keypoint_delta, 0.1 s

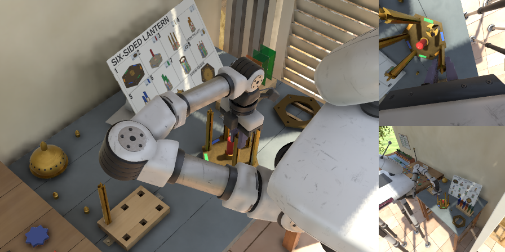R 135 951 863, 0 100 0, 60 0 -80, 18. Base. Camera 1123, 1 72 69, 100 -1 0

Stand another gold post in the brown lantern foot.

R500509500511500486490500514
